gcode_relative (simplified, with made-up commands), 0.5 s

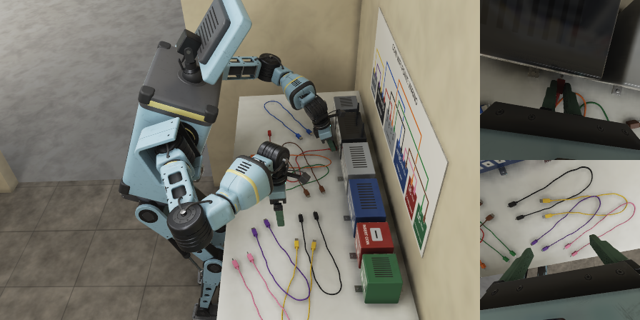R 371 -348 1015, 6 -1 -100, 0 -100 1, 110. L 590 165 827, 35 -1 -94, -1 -100 1, 14. Base. Camera 391 -1309 2042, -10 75 -65, 99 5 -9

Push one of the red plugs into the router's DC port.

T2 G91 G1 X17.5 Y-0.2 Z0.1 A0.0 B0.0 C0.0 S0.0
